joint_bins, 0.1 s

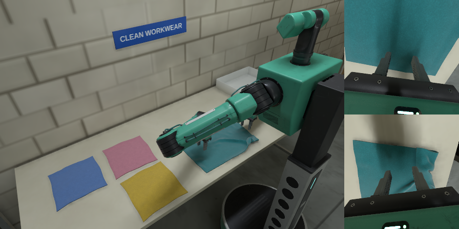R joints 53 28 -97 127 -131 90 5, 304 -52 80, -1 1 -100, -100 -9 1, 46. L joints 41 67 -80 129 52 -75 -24, 346 294 70, -1 0 -100, -100 -1 1, 46. Torso joints 757. Base. Camera -400 973 1025, 69 -44 -58, -57 -82 -5

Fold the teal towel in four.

125 128 129 126 125 128 136 108 130 125 124 127 126 129 131 106 128 128 128 128
